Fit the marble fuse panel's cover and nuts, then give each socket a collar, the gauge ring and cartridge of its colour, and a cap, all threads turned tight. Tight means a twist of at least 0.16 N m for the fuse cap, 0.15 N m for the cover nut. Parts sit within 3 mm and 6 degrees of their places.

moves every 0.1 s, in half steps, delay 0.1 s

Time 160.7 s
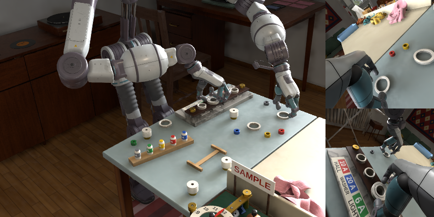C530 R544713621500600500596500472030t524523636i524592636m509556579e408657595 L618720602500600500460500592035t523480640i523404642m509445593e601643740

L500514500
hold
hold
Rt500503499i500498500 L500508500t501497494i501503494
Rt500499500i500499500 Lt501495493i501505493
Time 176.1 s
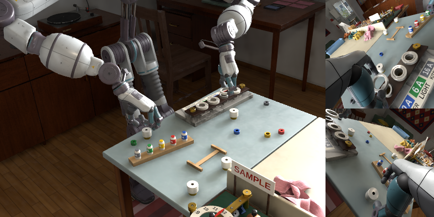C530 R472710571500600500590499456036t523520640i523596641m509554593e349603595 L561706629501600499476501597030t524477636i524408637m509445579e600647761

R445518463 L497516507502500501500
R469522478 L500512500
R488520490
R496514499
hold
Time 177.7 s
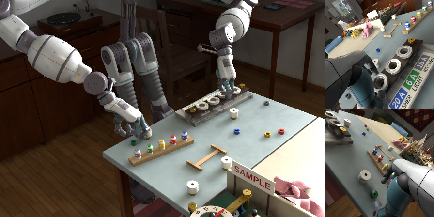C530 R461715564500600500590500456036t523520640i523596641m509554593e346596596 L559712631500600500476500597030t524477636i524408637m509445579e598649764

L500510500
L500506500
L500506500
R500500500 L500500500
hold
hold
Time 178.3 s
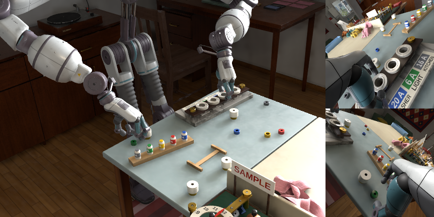C530 R461715564500600500590500456036t523520640i523596641m509554593e346596596 L559713631500600500477500597030t524477636i524408636m509445579e598649764

hold
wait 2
Rt501504494i501496494 Lt500498500i500502500
Rt502507493i502493494 Lt500499500i500501500
Rt501510494i502491495 Lt500501501i500499501
Rt501503497i501496498 Lt499501502i500499502
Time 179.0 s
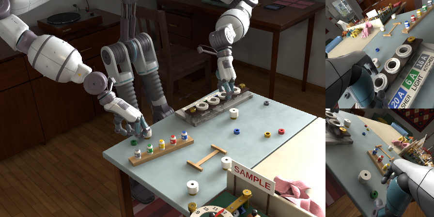C530 R461715564500600500590500456028t524525635i525591636m509554593e346596596 L559713631500600500476500597031t524477636i524407637m509445579e598649764

Ri500497499 Lt497501503i499499503
Ri500498500 Lt499502504i499499504
Rt500501500 Lt499502503i499498504
Rt500501500i500499500 Lt499502503
Rt500503500i500498499m500500498
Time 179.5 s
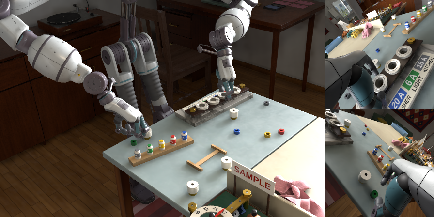C530 R461715564500600500590500456023t524527633i525586635m509554593e346596596 L559712631500600499477501597032t522478639i524407641m509445579e598649764

Rt500501500i500499500m499500500 Lt499503502i500497502
Rm499500500 L502502501t499503502
Rt500502500i500498500m500500499 L503490500t499504502
R503498500t500501500i500501500m500500501 L510474490i500501499
Rt500502500i500501500 L524462473t502501500i500501499m500501503
Rm500500501 L538470453500498500500t502499499i500500499m500500507
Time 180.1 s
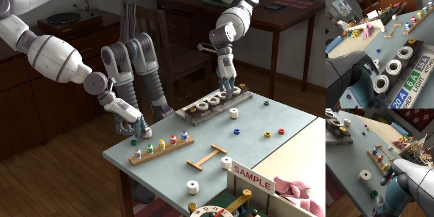C530 R461715564500600500590500456019t524530633i525584635m508554592e346596596 L560709630500600500476500597036t521481642i524404643m509445579e599648763

L553490435500494500500t502499498m500502509
L561504425500492500500m500501509e503494443
L566508422500492500500m500500507e501494439
L564508421500492500500m500499505e496496438
R500500500 L565510424498492499500e494498438
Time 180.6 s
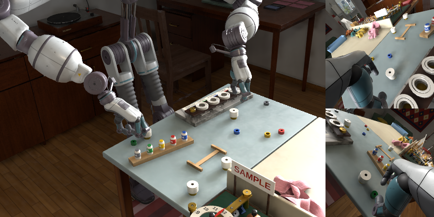C530 R462715564500600500590500456019t525531633i525586635m508554593e346596596 L574706613500600500472500596034t523480640i523404642m509447590e601646750

L565508424498492499500e492498437
L565510424498492499500e489498434
L563512422498492499500e487496433
L563510422498492499500e484492431
L562512424498492499500e481492428
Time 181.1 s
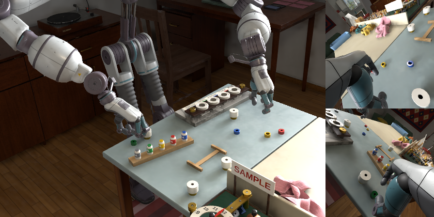C530 R462715564500600500590500456019t525531633i525586635m508554593e346596596 L591709593500600501465499594035t523480640i523404642m509446592e598644732

L563510425498492499500e480490427
L556514434498494499500e480492432
L544516446e480494445
L529518464e483498463
L514518483e487502481
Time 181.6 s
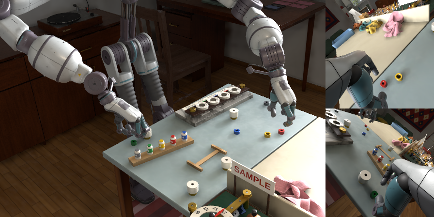C530 R462715564500600500590500456019t525531633i525586635m508554593e346596596 L606712574499600501460499592035t523480640i523404642m509446592e593642713

L504518498e493506497
hold
hold
hold
hold
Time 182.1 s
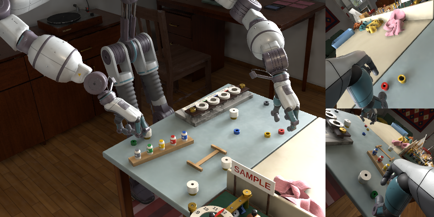C530 R462715564500600500590500456019t525531633i525586635m508554593e346596596 L608715572500600500460500592035t523480640i523404642m509446592e591642710

R500516500
R502528501
R502532501
R501526498
R503520500
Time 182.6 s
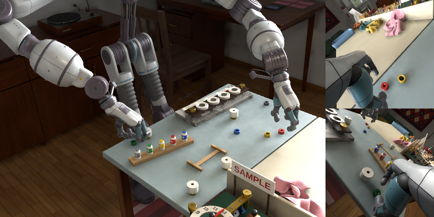C530 R462720564500600500590500456019t525531633i525586635m508554593e347600596 L608715572500600500460500592035t523480640i523404642m509446592e591642711

R500514500
R500506500
hold
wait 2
Rt499503500i500497500 Lt501497494i501503494
Rt500505500i501495500 Lt501493493i501506493
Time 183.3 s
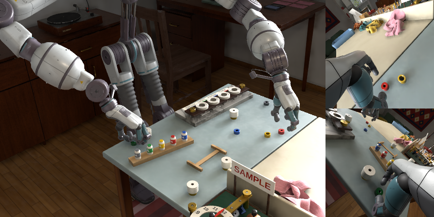C530 R462723564500600500590500456019t525531633i525586635m508554593e347602596 L608715572500600500460500592035t523480640i524404642m509446592e591642710

Lt501490495i502509495
Rt500503500i500495500 Lt500497498i500504498
Ri500495500 Li500504500
Ri500495500 Li500502500
Rt500502500i501495500 Lt500499500
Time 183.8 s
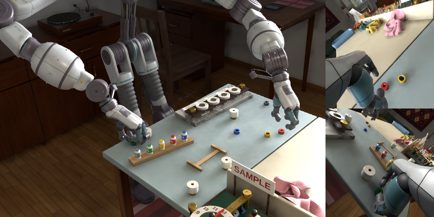C530 R462723564500600500590500456010t524536633i526578635m508554593e347602596 L608715572500600500460500592023t524473633i525413635m509446592e591642711

Rt500503500i501495500 Lt500497500
Rt500503500i501495500 Lt500497499i500502499m500500499
Rt500499500i500499500 Lt500499500i500501500m500500501
Rt500502498i500498498m500500498
Ri500498498m500499496 Lt500499500i500499500
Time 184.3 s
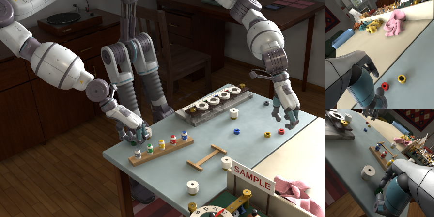C530 R462723564500600500590500456007t524537634i527574636m508554593e347602596 L608715572500600500460500592020t524471633i525415635m509446593e591642710

Rt501505498i501496498
Rm500500496 L500500497
R500496500m500500496
R500488500i500496499m501500496
R500472500m501500496
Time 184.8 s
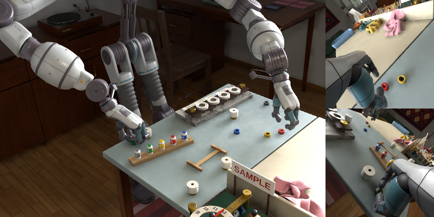C530 R462722564500600500590500456007t524537633i527574635m508554587e347602596 L608715572500600500460500592019t524470633i525414635m509446593e591642710

R502452501
R514438509t500504499m500500497
R535434523
R558448539m500501498
R575472551
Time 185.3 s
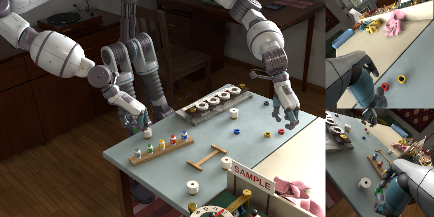C530 R467708567500600500590500456006t524538633i527574636m509554582e346595596 L608715572500600500460500592019t524470633i525414635m509446593e591642710

R583490557
R587496558
R587496558
R587496558e554582490
R587496558
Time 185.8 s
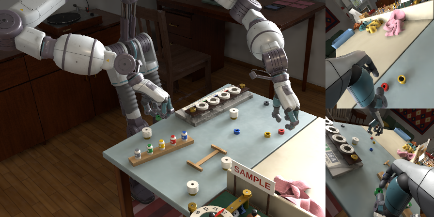C530 R489706583500600500590500456007t524538633i527574636m509555581e354613594 L608715572500600500460500592019t524470633i525414635m509446593e591642710

R586496559
R586498559
R587496558
R587496558
R585496557e588570502
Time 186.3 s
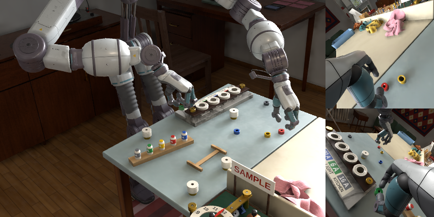C530 R513704598500600500590500456007t524538633i527574636m509555581e373636593 L608715572500600500460500592019t524470633i525414635m509446593e591642710

R584498558e593564503
R586498559e593562509
R584498558
R581496553
R566504546
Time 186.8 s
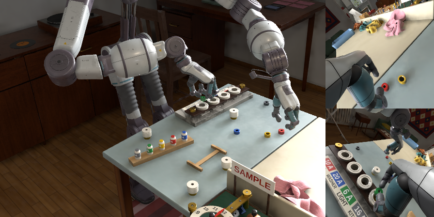C530 R536704614500600500590500456007t524538633i527574636m509555581e397654595 L608715572500600500460500592019t524470633i525414635m509446593e591642710

R549510535
R529512521
R511514509
R502512501
hold
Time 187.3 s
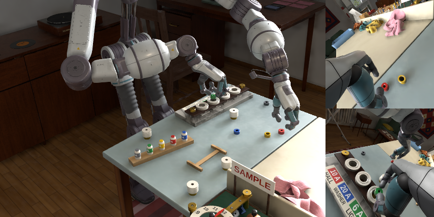C530 R545707620500600500590500456007t524538633i527574636m509555581e410662599 L608715572500600500460500592019t524470633i525414635m509446593e591642710

hold
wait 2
R498500499509500495500
R498498499516500490500
R495500496519500487500e467488496
R495500496517500488500
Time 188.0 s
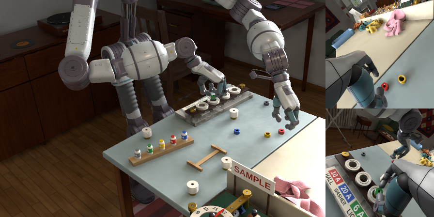C530 R545707620504600505590499456007t524538633i527574636m509555581e407661599 L608715572500600500460500592019t524470633i525414635m509446593e591642710

R498500496512500492500
hold
hold
hold
hold
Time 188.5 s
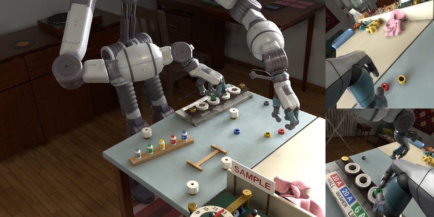C530 R545707620510599514590497456007t524538633i527574636m509555581e403660599 L608715572500600500460500592019t524470633i525414635m509446593e591642710

R499504502
R499510502
R500512503
R500510503
R500510500
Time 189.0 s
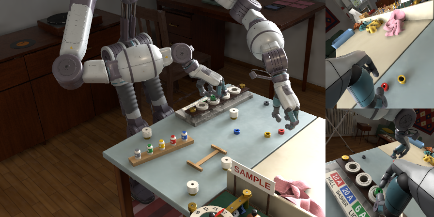C530 R545708620510599514590497456007t524538633i527574636m509555581e403660599 L608715572500600500460500592019t524470633i525414635m509446593e591642710

R500510500
R500510500
R500510500
hold
R500502500
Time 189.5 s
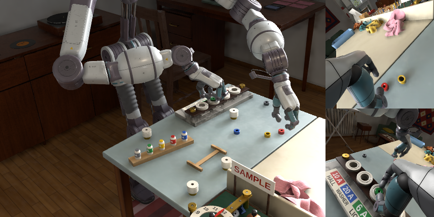C530 R545711621510599514590497456007t524538633i527574636m509555581e402661600 L608715572500600500460500592019t524470633i525414635m509446593e591642710

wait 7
R500500497
hold
hold
hold
Rt500502500i500498499
Rt500500499i500499500
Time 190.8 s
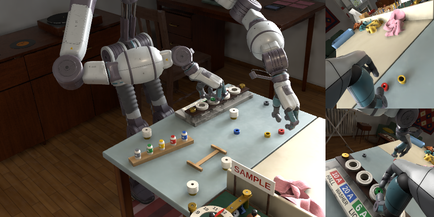C530 R545711620510599514590497456007t524538633i527574636m509555581e402661600 L608715572500600500460500592019t524470633i525414635m509446593e591642710

Rt500499500i500501500
hold
Rt500498500i500502500
Rt500497500i499504500m500500502
Rt500494500i499508499m500499504
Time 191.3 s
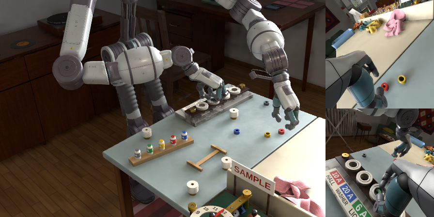C530 R545711620510599514590497456008t524537633i527575636m509555581e402661600 L608715572500600500460500592019t524470633i525414635m509446593e591642710

Rt500493500i499510499m500500507
Rt500495500m499500507
Rt500499500m499500506
Ri500501500m499500504
Rm500500503
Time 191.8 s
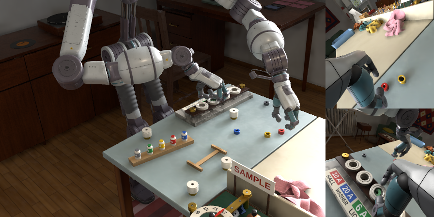C530 R545711620510599514590497456020t524530633i525586635m508554590e402661600 L608715572500600500460500592019t524470633i525414635m509446593e591642710

hold
hold
R500484503496500502500t500496500i499504500
R499468507493500505500t500493501i499507501
R493464512492500507500t498490507i498510507
R482470516492500507500t496489512i497510512
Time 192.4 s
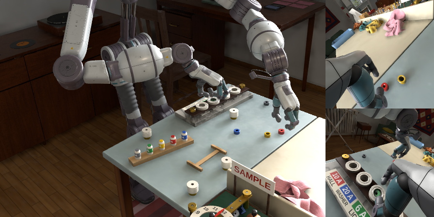C530 R544708621508599511590498456024t524527633i525589635m508554592e404661599 L608715572500600500460500592019t524470633i525414635m509446593e591642710

R471480520491500505500t497489516i497510516
R465492521489500507500t499491513i499505512
R462502521491500508500t502495508
R466506519492500507500i500502502
R480512512493500505500t503500501
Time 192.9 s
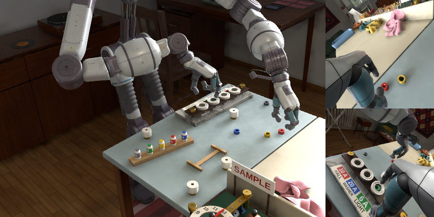C530 R537703625503600503590499456046t521512652i522603654m508554593e402660600 L608715572500600500460500592019t524470633i525414635m509446593e591642710

R492514507t502499500
R499514502t499499500
R500512500
R500508497t498500500
R497506495
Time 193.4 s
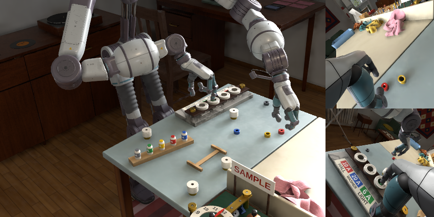C530 R534707627501600500590499456048t523511653i521605654m508554593e400661601 L608715572500600500460500592019t524470633i525414635m509446593e591642710

R496508492t499500500i500500501
R499508492
R504504495
R504502498
R500502500
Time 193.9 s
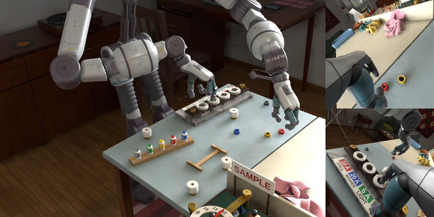C530 R534708625501600500590499456047t521511653i522603655m508554593e399661601 L608715572500600500460500592019t524470633i525414635m509446593e591642710

R494500501i500502499e499494494
R493500502
R495498503
R499492504i499500500
R505484504
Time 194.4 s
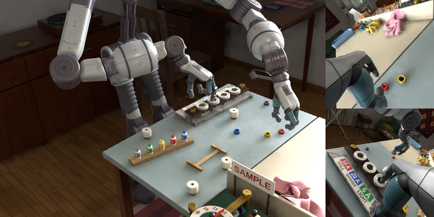C530 R533708626501600500590499456049t521511653i522606654m508554593e399661600 L608715572500600500460500592019t524470633i525414635m509446593e591642710

R517480498
R529480493i500499500
R537488486
R541496482
R539500480
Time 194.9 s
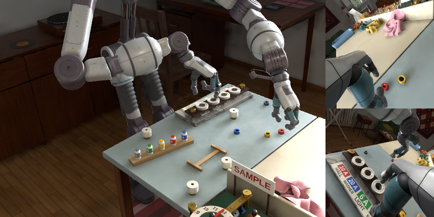C530 R538704625500600500590500456048t521511653i521605654m508554593e405661599 L608715572500600500460500592019t524470633i525414635m509446593e591642710

R534500484
R519500490
hold
hold
hold
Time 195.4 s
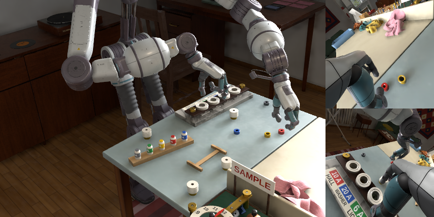C530 R545704621500600500590500456048t521511653i521605654m508554593e411662599 L608715572500600500460500592019t524470633i525414635m509446593e591642710

hold
L500514500
L499528502
L499532502
L500522500
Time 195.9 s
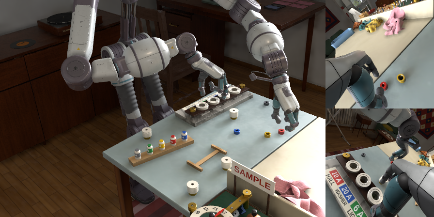C530 R545704621500600500590500456048t521511653i521605654m508554593e410662599 L608718572500600500460500592019t524470633i525414635m509446593e590643710

L503516500
L500514500
hold
hold
L500500500
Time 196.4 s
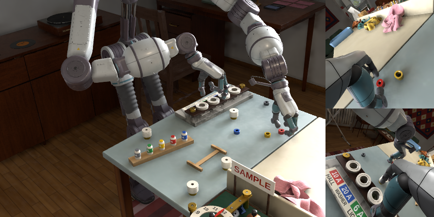C530 R545704621500600500590500456048t521511653i521605654m508554593e411662599 L608723572500600500460500592019t524470633i525414635m509446593e589645709

hold
Lt500499500i500501500
Lt500495500i500505500
hold
Li500505500
Li500505500
Lt500499500
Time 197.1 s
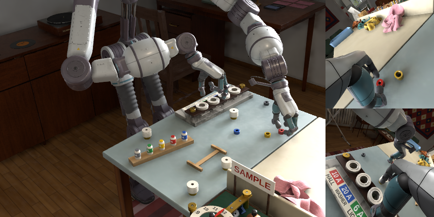C530 R545704621500600500590500456048t521511653i521605654m508554593e411662599 L608723572500600500460500592012t524465633i526419635m509446593e589645709

Lt500498500i501505500
Lt500497500i500505500
Lt500497500
Lt500497500i500505500
Lt500500499i500501499m500500499
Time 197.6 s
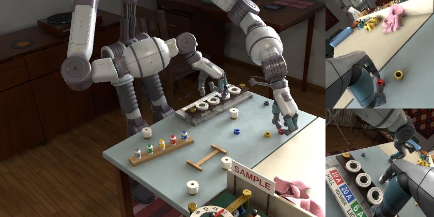C530 R545704621500600500590500456048t521511653i521605654m508554593e411662599 L608722572500600500460500592007t524463633i527425635m509446593e589645709

Lt501498498i501503498m500501496
R500496500
R497482495 Lt501495499i501504499m500501496
R487464487e494478482 L500498500t500495499m500500496
R470454470e473462473 L500492500m500500496
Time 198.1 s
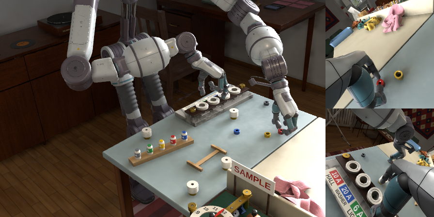C530 R544702621501600500590499456048t521511653i521605654m508554593e410661599 L608723572500600500460500592007t524463633i527426635m509447589e589645709

R451452455 L496482505m500500496
R447460452 L488472521m500500496
R454468458 L478470544
R470478473 L466472568m500499497e530504574
R483486483 L458476584e532504588
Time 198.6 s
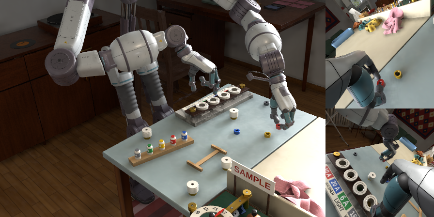C530 R533691611501600500590499456048t521511653i521605654m508554593e398651592 L605717577500600500460500592006t524463634i527426636m509446583e592645715

L454480592e528506592
L452482595e522506590
R501500498 L451480592e519502588
L451480592e517498584
L450482593
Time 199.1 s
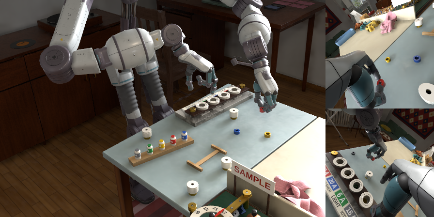C530 R531689608501600500590499456048t521511653i521605654m508554593e396648591 L594711600501600499460501591007t524463634i527426636m509445581e599646740

L453480593
R500498500 L453480593
L451482592e508488576
L451484589e506486572
L456486583e503486567
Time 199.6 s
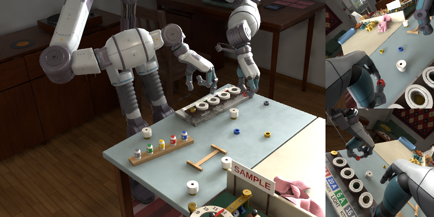C530 R531690608500600500590500456048t521511653i521605654m508554593e396648591 L580706625500600499460501591006t524463634i527426636m509445581e601645762

L464496566
L475506549
L487514526
L497514507
L500510500
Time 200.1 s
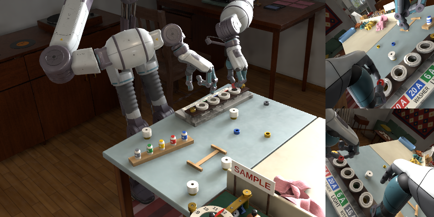C530 R531689609500600500590500456048t521511653i521605654m508554593e396648591 L572706641500600499460501591006t524463634i527426636m509445581e601644775

L500504500
L500500500
hold
hold
L503504500498500506500
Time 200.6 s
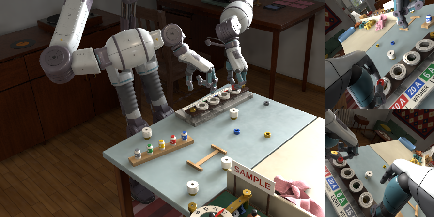C530 R531689608500600500590500456048t521511653i521605654m508554593e396648591 L572707641500600500460500592006t524463634i527426636m509445581e600644775

L503508500494500511500
L503510503494500508500
L500510503496500505500
L500510500
L498510499
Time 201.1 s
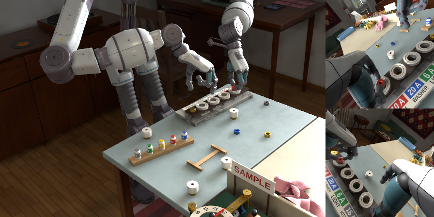C530 R531689609500600500590500456048t521511653i521605654m508554593e396648591 L573709641494600496460501591006t524463634i527426636m509445581e600644778

L500510500
L500508500
L500504500
L500502500
hold
